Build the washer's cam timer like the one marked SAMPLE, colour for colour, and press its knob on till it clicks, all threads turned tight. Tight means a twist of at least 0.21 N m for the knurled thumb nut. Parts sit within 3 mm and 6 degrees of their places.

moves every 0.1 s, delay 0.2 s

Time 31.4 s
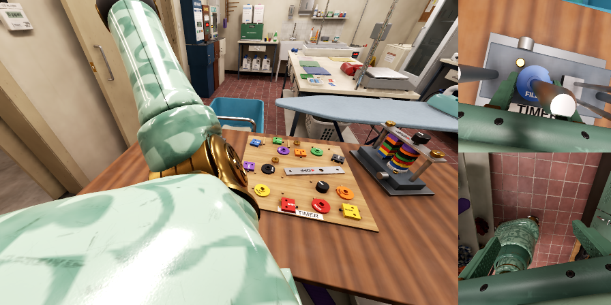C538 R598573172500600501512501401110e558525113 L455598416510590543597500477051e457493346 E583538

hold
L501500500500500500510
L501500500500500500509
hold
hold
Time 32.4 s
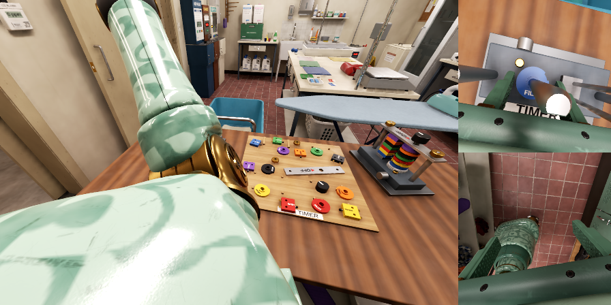C538 R598573172500600501512501401110e557525113 L455596416510590543597500477060e457492346 E583538

L499443500479501505500
L500444498473501507500
L513456486472503507500
L527470470474507505500e536499504
L538483457474511503500
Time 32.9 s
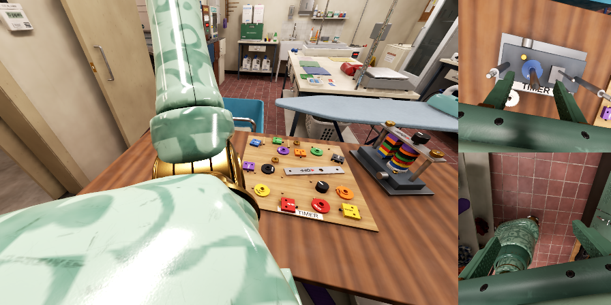C538 R598573172500600501512501401110e557525113 L455571415504599516597500476060e477484348 E583538

L543491450473513501500
L544497449474513500500
L544500450476513498503
L545506451482513496500e521493490
L544514454488513495500
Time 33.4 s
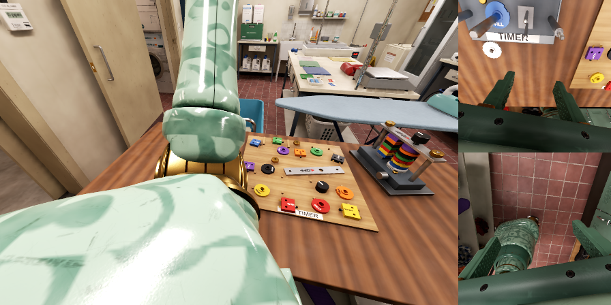C538 R598573172500600500512500401110e557525113 L474563395497596471591491460060e494482347 E583538

L541523457495513494500e493487487
L540530460500513493500e467487489
L539533463507513493500e456491492
L539535465512512493500e465495495
L540535467517512493500e478497496
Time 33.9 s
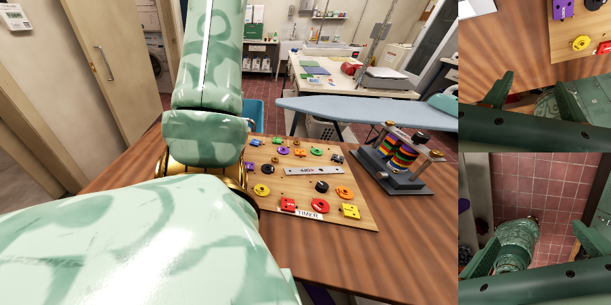C538 R597573172499600500512501401110e557525113 L496572372495590456578476442063e494477341 E583538

L539535469520512493500e495499498
L535531473520512494500e510499499
L529526477518510496500e522500500
L526523479516508497500e530502501
L522519481510507497500e529505504
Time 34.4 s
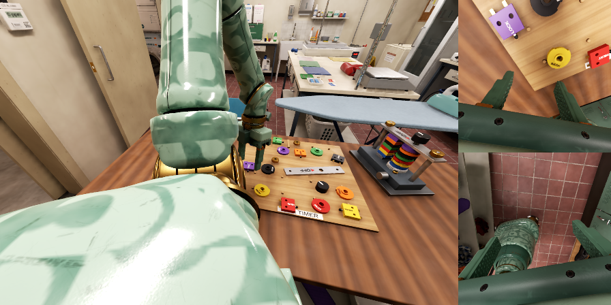C538 R598573172500600500512501401110e557525113 L517590355497599485560490421063e487475339 E583538

L516514485503505498500e522506505
L507508492500503499500e511505504
hold
hold
L499499501
